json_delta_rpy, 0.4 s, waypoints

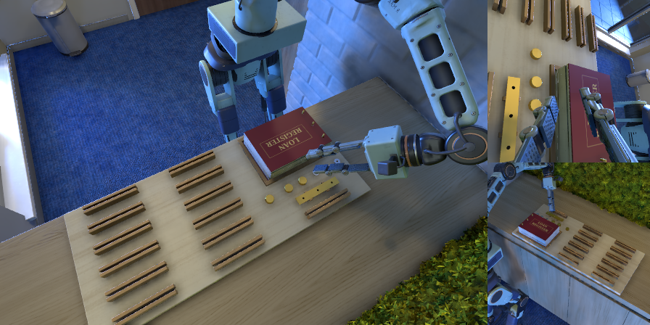R 543 -116 142, -56 -51 -65, -67 -19 72, 36. Base. Camera 716 -445 687, -41 26 -87, 49 87 3

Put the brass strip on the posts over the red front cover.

{"arm": {"position": {"x": 19.2, "y": 1.9, "z": 6.3}, "rotation": {"roll": 13.8, "pitch": -18.5, "yaw": -13.0}}}
